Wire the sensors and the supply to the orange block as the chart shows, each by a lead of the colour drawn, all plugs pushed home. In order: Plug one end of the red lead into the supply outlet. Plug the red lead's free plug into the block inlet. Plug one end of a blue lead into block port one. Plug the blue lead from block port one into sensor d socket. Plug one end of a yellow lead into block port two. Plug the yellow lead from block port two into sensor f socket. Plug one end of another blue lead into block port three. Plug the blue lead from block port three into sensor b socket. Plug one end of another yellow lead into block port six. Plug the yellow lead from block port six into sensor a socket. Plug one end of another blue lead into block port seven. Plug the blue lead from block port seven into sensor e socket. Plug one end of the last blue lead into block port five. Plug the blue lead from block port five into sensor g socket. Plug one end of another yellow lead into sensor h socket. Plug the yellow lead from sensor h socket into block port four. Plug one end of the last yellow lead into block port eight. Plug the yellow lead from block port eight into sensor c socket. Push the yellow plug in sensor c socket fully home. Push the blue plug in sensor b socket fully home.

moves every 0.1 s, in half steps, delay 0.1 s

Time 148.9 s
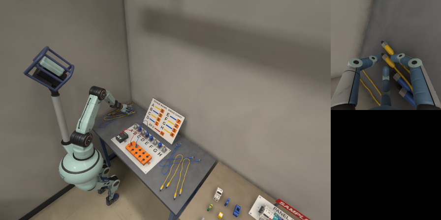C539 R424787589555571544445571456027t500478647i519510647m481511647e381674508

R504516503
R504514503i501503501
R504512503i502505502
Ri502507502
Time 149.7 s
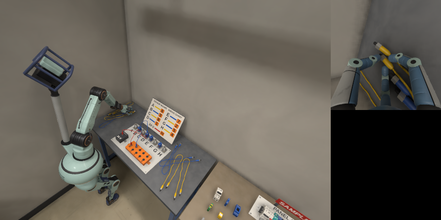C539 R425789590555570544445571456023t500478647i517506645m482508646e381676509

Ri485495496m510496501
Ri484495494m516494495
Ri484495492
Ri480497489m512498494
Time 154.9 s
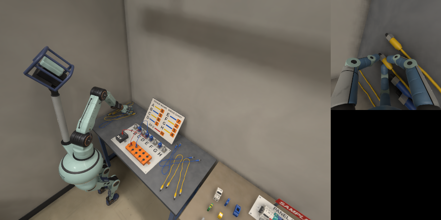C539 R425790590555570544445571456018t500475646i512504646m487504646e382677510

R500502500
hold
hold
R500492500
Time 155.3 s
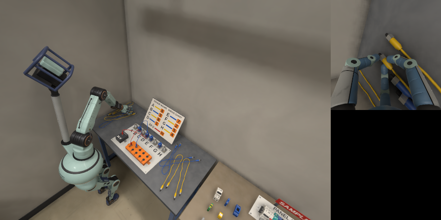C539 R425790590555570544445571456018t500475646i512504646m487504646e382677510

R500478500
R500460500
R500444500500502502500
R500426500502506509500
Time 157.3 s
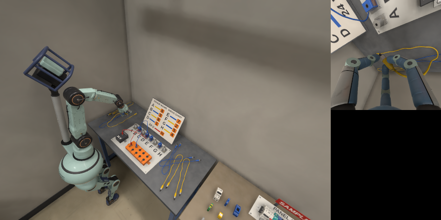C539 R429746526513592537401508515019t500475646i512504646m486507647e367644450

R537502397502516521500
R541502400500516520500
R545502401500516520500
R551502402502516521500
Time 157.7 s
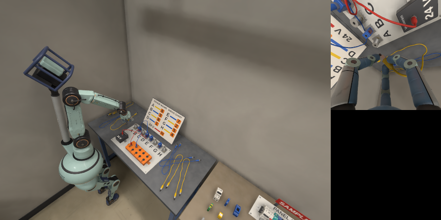C539 R438746504503592539404492526019t500475646i512504646m486507647e367644451

R555502402502516523500
R557502401502518523500
R562504398502520525500
R563506400501520527500
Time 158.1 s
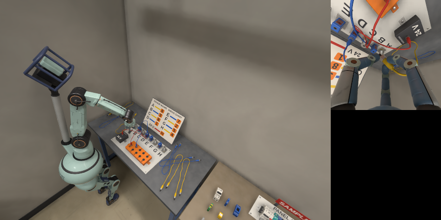C539 R450746483493590543411476538019t500475646i512504646m486507647e381647452

R565510400503520527500
R565516404505524529500
R561524414506526534500
R550540430505528538500
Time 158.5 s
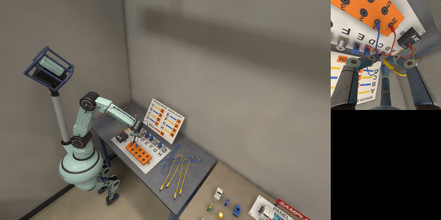C539 R464748462482586548425456550019t500475646i512504646m486507647e403654446

R536554448506532542500
R522568468508534542500
R511574486509532540500
R503568496505520525500
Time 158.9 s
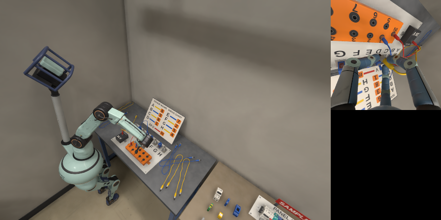C539 R471760453469575559456434561019t500475646i512504646m486507647e422668437

R500556500
R498542500
R498528500
hold
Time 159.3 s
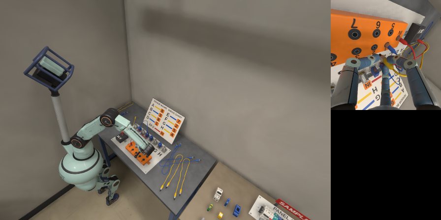C539 R471771452467571562465430562019t500475646i512504646m486507647e427673435

R500504500
hold
hold
hold
R499508494497502506500
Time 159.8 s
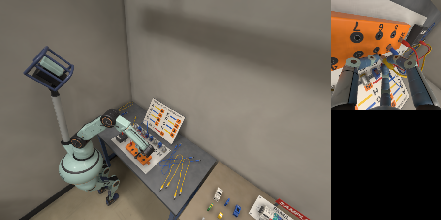C539 R471772452467572562465430562019t500475646i512504646m486507647e427673435

R498516487496502509500
R499516492499500506500
R500510498
R500506502
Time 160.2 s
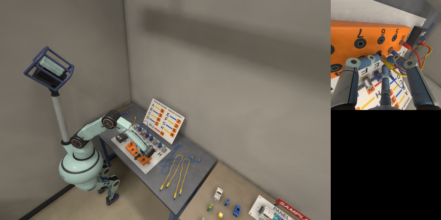C539 R470775451465571561468430564019t500475646i512504646m486507647e429675434

R501506506
R501506506
R501506504
R500506502
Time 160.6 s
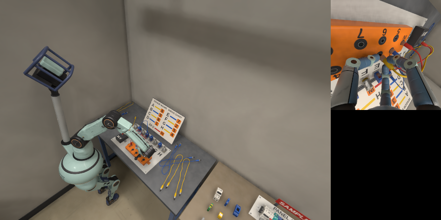C539 R470776452465571561468430564019t500475646i512504646m486507647e430676435

R500506500
hold
hold
hold
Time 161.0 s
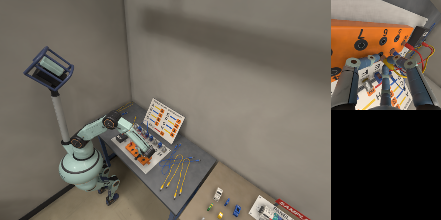C539 R470777452465571561468430564019t500475646i511505646m486508647e430676435

hold
hold
R500502498491500494500
R501504496481500490500
R498506498481500490500
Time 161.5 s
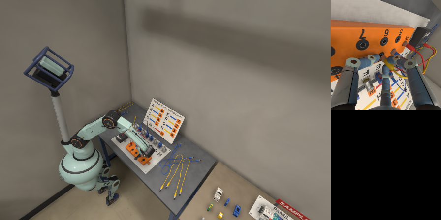C539 R471777451467576556466435568020t500475646i511506646m486508647e428674436

R498508498487500494500
hold
hold
hold
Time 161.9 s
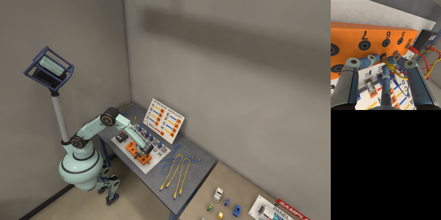C539 R471778451470580552464440571020t500475646i511506646m487509647e426672437

hold
hold
R500500500498500498500i496499498m504498498
R500496502494500497500i499500500m501500500
R500494502481500490500t500498500i502501500m498501500
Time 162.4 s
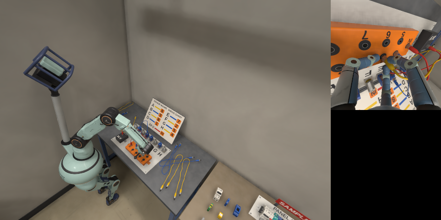C539 R471778451471581551463441572020t500475646i512506646m486509647e425671438

R497494504469500482500t500495500i503503500m497502500
R494494509458498476500t500499500
R494494511450500472500t500502500
R492494513450500472500i503502500m497502500
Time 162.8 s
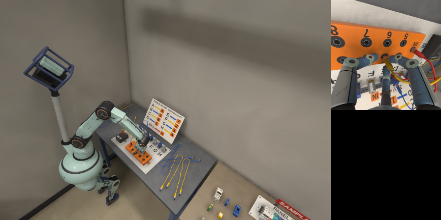C539 R470777452486596525456472585026t500473646i515508646m483511647e413661447

R491496515456500476500t500502500i506503500m495502499
R495496513469500482500
R498498510483500491500i504503501
R499500504492500497500m499500500
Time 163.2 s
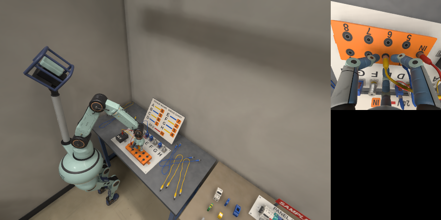C539 R469776454500600501454499589032t500475646i520511646m479513646e404656454

hold
Ri501500500
Ri501500500
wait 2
Rt500505500i496498500m504498500
R502502498
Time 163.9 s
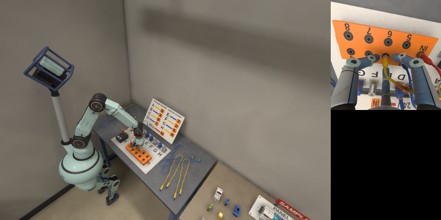C539 R470776454500600500454500589033t500475646i521512647m479512646e404656454

Rt500505500i495497500m504497500
R502502500t500505500i495497500m504497500
Rt500505500i495497500m504497500
Rt500505500i495497500m504498500
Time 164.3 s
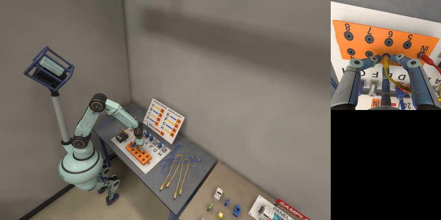C539 R470777454500600500454500589020t500482647i515509647m484509647e405656454

R500502500t500505500i495497500m505498500
Rt500505500i495497500m505498500
R498504500501500496500t500503500i499500499m505497500
R498508498503500492500t500506497i491495495m507496496
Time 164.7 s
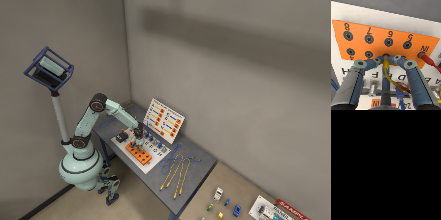C539 R470777454500600500454500589011t500487647i512507648m488507647e404656454

R496512497t500518489i476486482m522487483
R496516497t500528480i465479468m534480468
R500518500t500531477i462478463m537479464
R502518502t500530478m536479465
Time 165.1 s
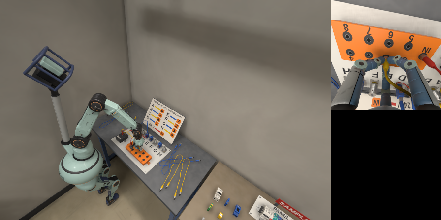C539 R470778453504600502453500589007t500490645i510506645m490506645e404656454

R502518502i463478465
R500516498t500529479
R500512500
hold
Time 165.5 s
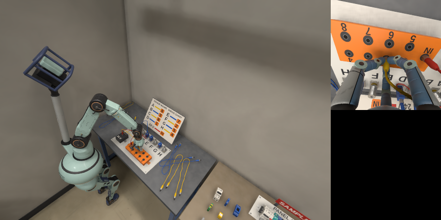C539 R470780453503600502453500589006t500490645i510506645m490507645e405657454

R500510500
R500508500
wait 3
R500504500t500516491i478488486m521487486
R500500500t500501500i499500500m501500500
R500500500t500498500i502501500m499501500
R500500500t500496499i503502499m497502499
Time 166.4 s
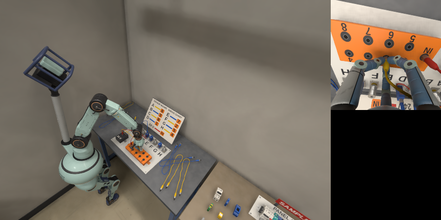C539 R470779453503600502453500589010t500489646i511507646m488508646e405656454

R500498500t500493499i506503499m494503499
R500490500t500491500i507504500m493503500
R500472500t500494501i505503501m495502501
R500452500t500497501
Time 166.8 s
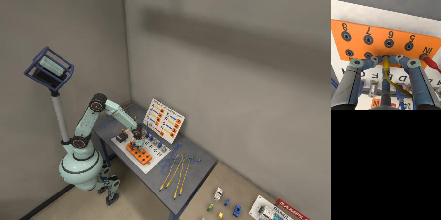C539 R470778453503600502454500589024t500480645i517510645m482510646e403655453

R500422502
R497400504502502500500t500500501
R496394511506516501500
R494402523511534504500
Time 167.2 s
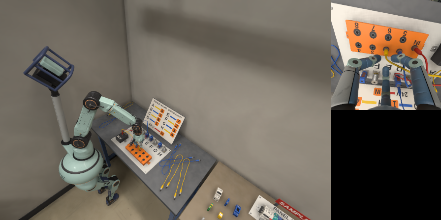C539 R470762454504600502454500589027t500479646i519511646m481511646e395651453

R491430537519554510500
R489462549524570515500
R487482559525576517500
R483490568525576519500
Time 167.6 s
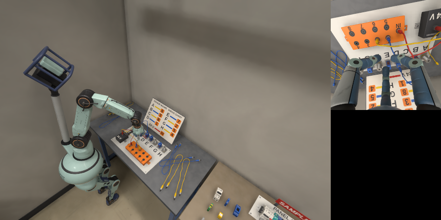C539 R467746463501599516498484599027t500479647i518511646m481511646e387648453

R479496578524574523500
R478498583522572524500
R478500587522568526500
R475502593521568528500
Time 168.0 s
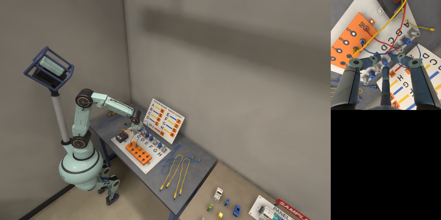C539 R462744481498595532554474580027t500479647i518511646m481511646e385648454

R475502593519566530500
R474502595518566534500
R476502597518564536500
R474504597518564536500
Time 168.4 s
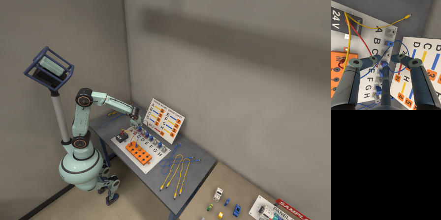C539 R457744502496589546590483541027t500479647i518511646m481511646e384648456

R474504595517564538500
R474506595515562539500
R475510593514562543500
R475514591516562546500
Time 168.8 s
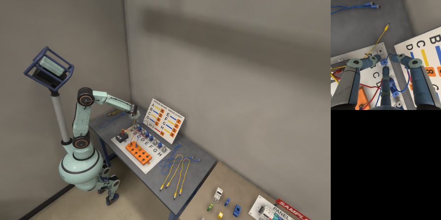C539 R452745521496583556600505499027t500479647i518511646m481511646e384649458

R478520587516562546500
R478530583514562547500
R480544576513562551500
R481556568514562554500
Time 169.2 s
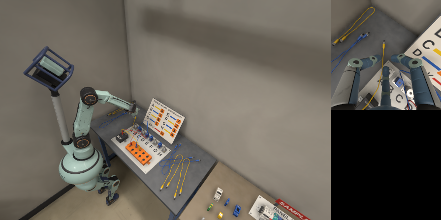C539 R446749540497575566582540458027t500479647i518511646m481511646e387651463

R484566556513560551500
R485574548513560553500
R489578539513556553500
R492580531511552549500
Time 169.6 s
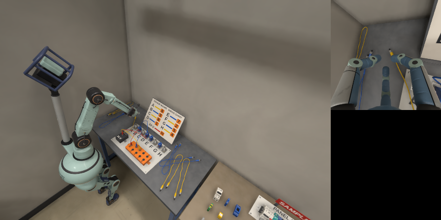C539 R442762554500568573533569436027t500479647i518511646m481511646e395656472

R496572522506534532500
R497562514501514514500
R498546510
R499530506500502500500
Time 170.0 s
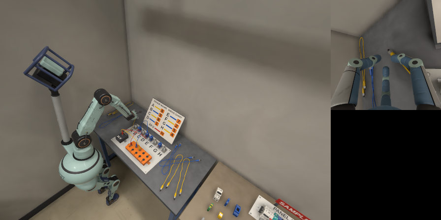C539 R441777559502564576498576436027t500479647i518511646m481511646e403664481

R500514502
hold
hold
hold
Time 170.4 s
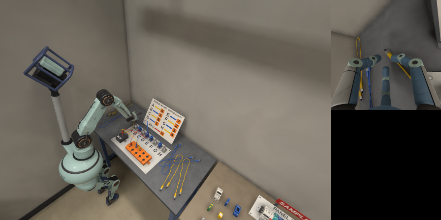C539 R441781560502564576497576436027t500479647i518511646m481511646e404666483

hold
R503514515
R505526529500502500500
R503530525
R502528513
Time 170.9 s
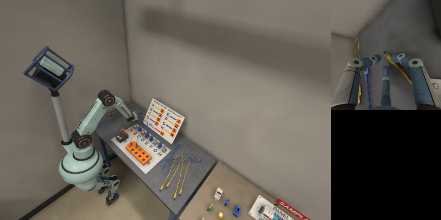C539 R442785565503565576497576436027t500479647i518511646m481511646e407670487

R501524506
R501518506
R501516504
R500512502
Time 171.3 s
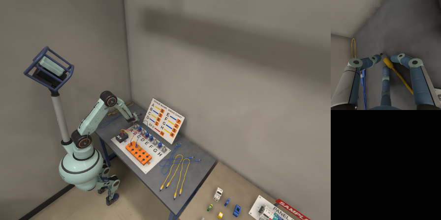C539 R442789566503564576497577436026t500479647i518510646m481510646e408673489

R500508502i501502501
Ri501504502m500503501
Rm500504502
Ri501505502
Rt500498500i490497501m510497501
Ri484495495m517494494
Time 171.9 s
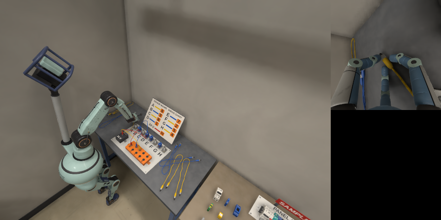C539 R442790566503564577497577436022t500479647i517507646m483507647e409673489

Rm515495494
Ri490500496m511500495
R500502500i490502497
Ri491502497m510502496
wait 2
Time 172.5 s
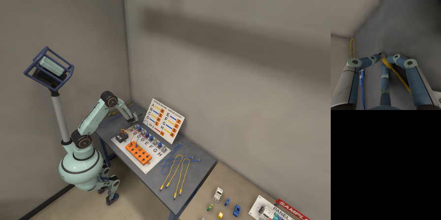C539 R442790566503564577497577436017t500477647i512504646m487504646e409674490

hold
hold
R500492500
R500478500
R500460500
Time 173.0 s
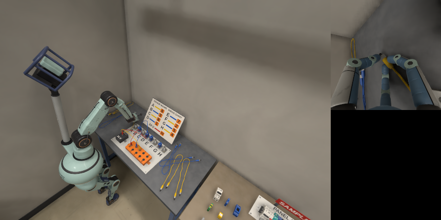C539 R442788566503564576497577436018t500477647i513506646m488506646e408672489

R500444500
R500420500496500499500
R498402500490498500500
R496400497486498499500
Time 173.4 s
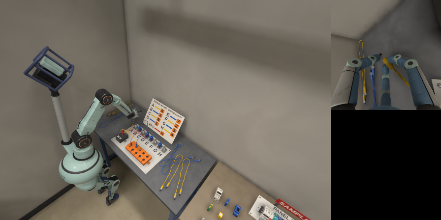C539 R442772566503567574497574433018t500477647i513506646m488507646e400663481

R495406493482498501500
R491414484478498500500
R487420469476498500500
R479430447472498499500
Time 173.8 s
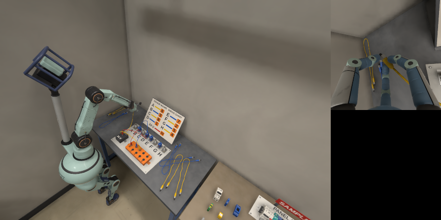C539 R440752562503577563499563423018t500477647i513506646m488507646e388653472

R469440425467498500500
R467456406464496499500
R467470390462496499500
R479478384461498501500
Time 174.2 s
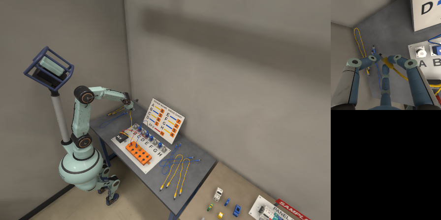C539 R434742541504591542501542409018t500477647i513506646m488507646e376647460

R492480380461498501500
R511480384461496501500
R533478388459496501500
R555480398459496501500
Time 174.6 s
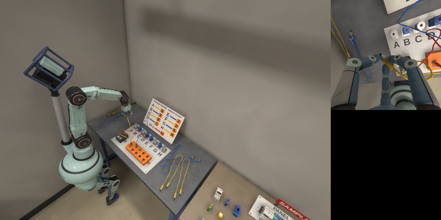C539 R437737515504599516503516401018t500477647i513506646m488507646e371645454

R574484410461496501500
R588492421464498499500
R598500431465498500500
R606508444467498500500
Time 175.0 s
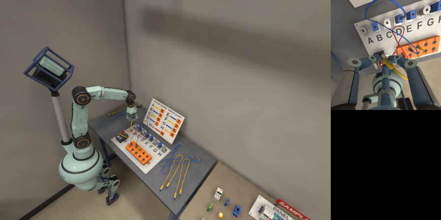C539 R455735497505599490505490401018t500477647i513506646m488507646e381648460

R606516455470496498500
R607522463472496499500
R606528467474498499500
R605534471474498499500
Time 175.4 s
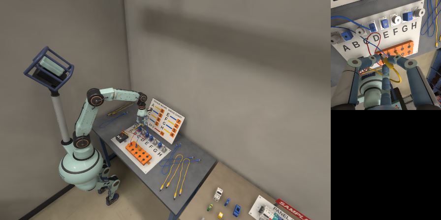C539 R476737489506596473506472404018t500477647i513506646m488507646e395654466

R602538476472496499500
R593548481468496498500
R581560482464496499500
R557576490460496499500
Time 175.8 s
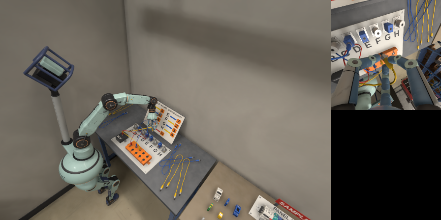C539 R499747483507586449507449414018t500477647i512507646m487506646e419674476

R531586498460496499500
R510578500474496499500
R500564500
R498544500
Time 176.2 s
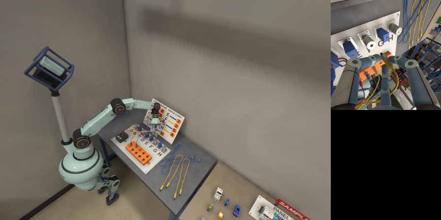C539 R504763482509574434508433426018t500477647i512507646m487506646e426687483

R498530500
hold
R500506500
hold
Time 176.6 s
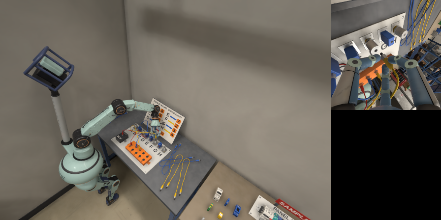C539 R503767482509574434508433426018t500477647i512507646m487506646e427688484

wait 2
R501506508503500507500
R501514514506500513500
R502514511504500509500
R502510502
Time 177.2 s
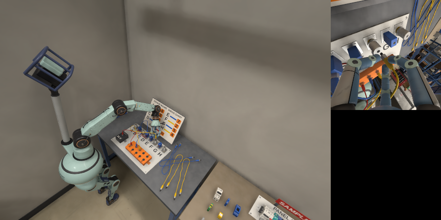C539 R503769484505576436512436424018t500477647i512507646m487506646e429691484

R498508498
R497508495
R497506495
R498504498
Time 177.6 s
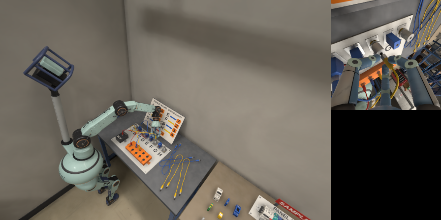C539 R503770483505577436512436424018t500477647i512507646m487506646e429691484

R500506500
hold
hold
hold
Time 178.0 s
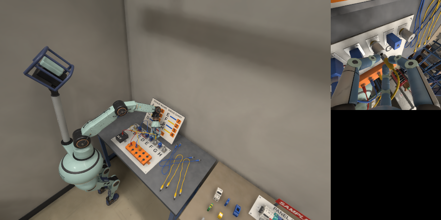C539 R503771483505577436512436424018t500477647i512508646m488507646e429691484

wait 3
R500506500
R500508502
R500510502
R500512500
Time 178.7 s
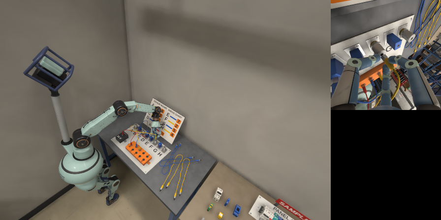C539 R503772483505577436512436424019t500477647i512508646m488508646e429692484

hold
hold
hold
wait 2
R500502500502500502500i495498498m505499498
